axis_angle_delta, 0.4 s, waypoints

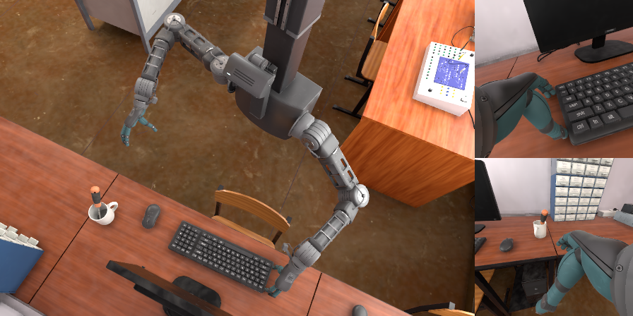R 476 -351 141, 21 49 -85, 97 -23 10, 96, tips 15 -22 117, 21 116 118, 4 116 120, -12 117 116. L 552 469 17, 16 -31 -94, -94 -35 -4, 78, tips 15 0 124, 23 -93 125, 7 -94 125, -10 -40 66. Camera 740 362 1388, -34 -24 -91, -64 76 4

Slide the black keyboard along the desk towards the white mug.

right position: 0.0 0.0 0.0; rotation: 0.25 0.22 0.94 0.1; thumb: 0.0 0.0 0.0; index: 0.0 0.0 0.0; middle: 0.0 0.0 0.0; ring: 0.0 -0.1 0.0
left position: 1.0 -3.6 0.1; rotation: 0.03 0.07 -1.00 0.8; gripper: 7.8; thumb: 0.0 0.0 0.0; index: 0.1 -0.1 0.0; middle: 0.0 0.0 0.0; ring: 0.0 0.0 0.0
